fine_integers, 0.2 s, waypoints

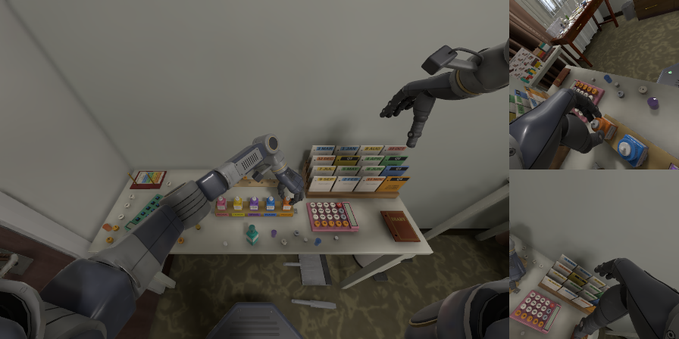R 484 -344 434, 0 0 -100, 100 0 0, 96, tips 15 -12 123, 21 106 124, 4 106 125, -13 107 122, -28 104 102. L 500 -128 95, 0 0 -100, 51 86 0, 20, tips 15 -28 124, 24 -63 126, 6 -64 125, -10 -41 61, -22 -41 55. Base. Head 0 48. Camera 113 -3 694, 67 0 -74, 0 -100 0
48402,-34353,43390,-22185,-22180,-17,9600,1494,-1202,12307,2112,10563,12425,394,10632,12533,-1255,10667,12163,-2814,10436,10223,50004,-12796,9514,8301,30280,-20,2012,1510,-2820,12400,2438,-6302,12564,583,-6362,12490,-1029,-4109,6052,-2163,-4051,5502,0,0,0,7,8371

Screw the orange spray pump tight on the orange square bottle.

48377,-34299,43424,-22179,-22181,-16,9600,1492,-1200,12307,2113,10562,12425,393,10631,12533,-1256,10666,12164,-2815,10434,10224,50023,-12793,9587,8304,30323,23,557,1359,-3125,12299,2392,-5995,12507,586,-6219,12441,-1048,-4135,6035,-2124,-4048,5498,3,6,-3,-10,8373
